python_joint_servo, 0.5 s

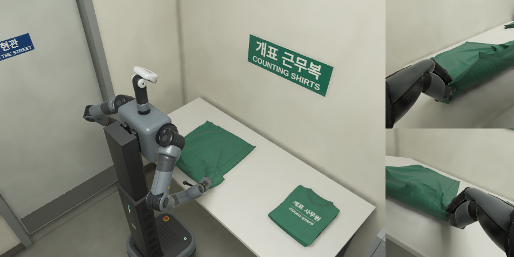R joints -50 31 -22 108 -36 6 66, 265 -206 62, 21 36 -91, 97 6 25, 0, tips 16 45 121, 24 56 125, 6 56 125, -13 50 121. L joints -40 57 -22 111 -154 -5 -149, 266 210 67, 20 -37 -91, -96 9 -25, 0, tips 18 -40 122, 24 -57 125, 6 -55 125, -13 -49 122. Torso joints 841. Base. Camera -599 -1172 1668, 48 58 -65, 75 -66 -4
right.servo_j([-0.878, 0.537, -0.381, 1.886, -0.627, 0.103, 1.159])
right.gripper.move(0.000)
right.move_thumb(0.016, 0.045, 0.121)
right.move_index(0.024, 0.056, 0.125)
right.move_middle(0.006, 0.056, 0.125)
right.move_ring(-0.013, 0.050, 0.121)
left.servo_j([-0.692, 1.003, -0.389, 1.931, -2.682, -0.088, -2.599])
left.gripper.move(0.000)
left.move_thumb(0.018, -0.040, 0.122)
left.move_index(0.024, -0.057, 0.125)
left.move_middle(0.006, -0.055, 0.125)
left.move_ring(-0.013, -0.049, 0.122)
torso.move(0.841)
base.move(0.000, 0.000, 0.000)

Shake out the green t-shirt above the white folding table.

right.servo_j([-0.955, 0.423, -0.344, 1.801, -0.634, 0.230, 1.044])
right.move_thumb(0.021, 0.066, 0.111)
right.move_index(0.023, 0.039, 0.117)
right.move_middle(0.006, 0.048, 0.120)
right.move_ring(-0.013, 0.051, 0.121)
left.servo_j([-0.765, 0.935, -0.406, 1.866, -2.740, -0.176, -2.646])
left.move_thumb(0.021, -0.064, 0.111)
left.move_index(0.022, -0.038, 0.117)
left.move_middle(0.006, -0.045, 0.120)
left.move_ring(-0.013, -0.049, 0.121)
